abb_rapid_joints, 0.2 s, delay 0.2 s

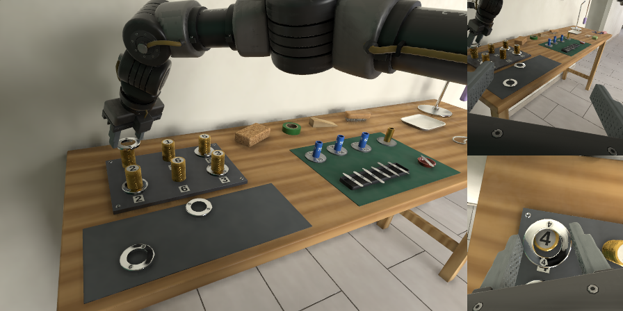R joints 94 31 -113 39 -53 1 -53, 780 -490 86, 48 -20 -86, -39 -92 0, 54. L joints 62 36 -48 89 -54 43 -134, 547 80 241, -17 -98 -7, -98 18 -11, 110. Torso joints 671. Camera 369 -23 394, 26 -82 -51, -94 -34 6
T_ROB_R: MoveAbsJ [93.7,30.5,-113.2,38.9,-52.8,0.6,-53.1], vmax, fine, tool0;
T_ROB_R: g_MoveTo 53.8;
T_ROB_L: MoveAbsJ [61.5,35.9,-48.3,88.8,-53.6,42.8,-133.8], vmax, fine, tool0;
T_ROB_L: g_MoveTo 110.0;
Set_torso [670.6];

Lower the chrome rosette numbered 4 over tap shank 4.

T_ROB_R: MoveAbsJ [92.5,27.9,-114.2,33.4,-51.9,2.8,-54.4], vmax, fine, tool0;
T_ROB_R: g_MoveTo 44.7;
T_ROB_L: MoveAbsJ [61.5,35.9,-48.3,88.7,-53.6,42.9,-133.8], vmax, fine, tool0;
